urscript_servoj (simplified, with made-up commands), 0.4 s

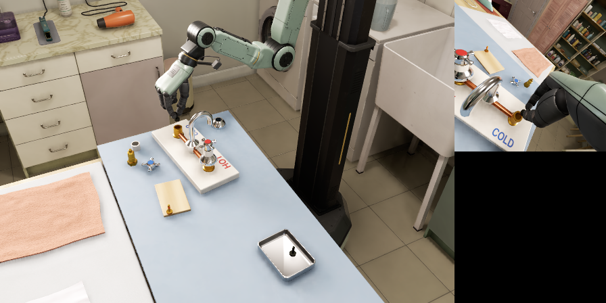R joints -4 8 115 3 -85 -4, 599 66 119, 1 0 -100, 99 16 1, 0, tips 19 45 148, 22 66 150, 8 52 79, -13 49 71. Torso joints 798. Base. Camera 1003 1190 957, -36 -67 -65, -88 47 0
servoj([-0.0659, 0.1328, 2.0109, 0.0582, -1.4902, -0.0773])
rq_move(255)
set_thumb([0.019, 0.045, 0.148])
set_index([0.022, 0.066, 0.150])
set_middle([0.008, 0.052, 0.079])
set_ring([-0.013, 0.049, 0.071])
set_torso([0.798])
set_base([0.000, 0.000, 0.0000])

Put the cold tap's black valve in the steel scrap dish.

servoj([-0.1000, 0.2489, 2.1284, 0.1091, -1.7182, -0.1136])
set_thumb([0.020, 0.054, 0.145])
set_index([0.023, 0.057, 0.147])
set_middle([0.008, 0.054, 0.076])
set_ring([-0.013, 0.050, 0.068])
set_base([0.000, 0.000, 0.0005])
